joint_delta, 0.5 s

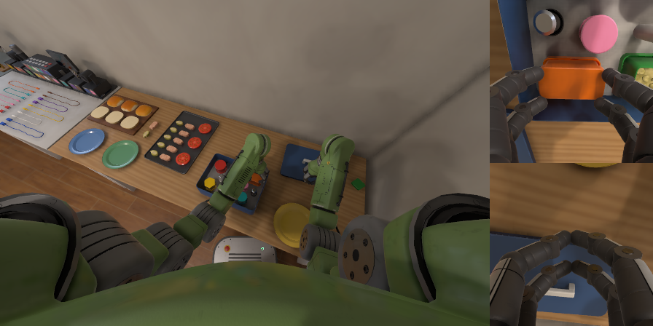R joints 18 -27 61 77 125 142 25, 409 -305 124, 0 0 -100, 15 99 0, 0, tips 18 -7 146, 18 6 146, -18 6 146, -18 -7 146. L joints -34 9 19 83 124 143 45, 441 -47 96, 0 0 -100, 40 92 -1, 59, tips 18 39 147, 18 -36 147, -18 -35 146, -18 35 147. Torso joints 749. Base. Head 0 60. Camera 99 -1 818, 49 0 -87, 0 -100 0

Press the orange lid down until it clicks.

Rt500502499i500497499m500496499r500503499 L499498500504499497503486t500493500i500506500m500505501r500495500
